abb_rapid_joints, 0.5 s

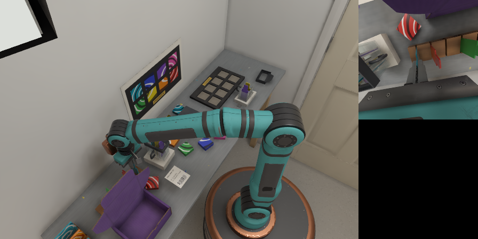R joints 26 -3 107 0 76 29, 568 -244 104, 1 -1 -100, 82 57 0, 2. Base. Camera 519 373 1073, -18 -62 -77, -94 34 -5
MoveAbsJ [25.6,-2.9,106.7,-0.2,75.6,29.4], vmax, fine, tool0;
g_MoveTo 2.1;
Set_base [0.0,0.0,0.0];

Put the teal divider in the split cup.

MoveAbsJ [25.7,-3.7,97.7,-0.2,85.4,29.2], vmax, fine, tool0;
g_MoveTo 0.1;
Set_base [-0.1,-0.1,0.0];
